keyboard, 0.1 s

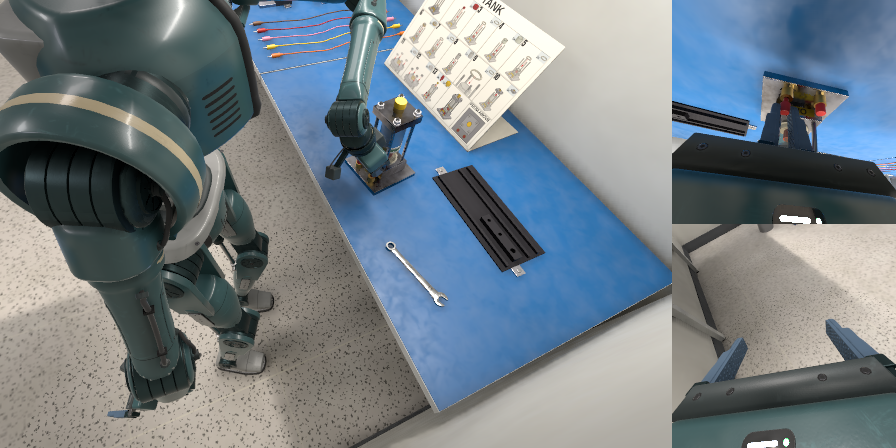R -440 995 145, -82 57 0, 1 0 100, 110. L 142 614 561, 40 88 26, -55 0 84, 12. Base. Camera 1568, 7 84 55, 100 -9 0

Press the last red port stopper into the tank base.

L> f2 x5
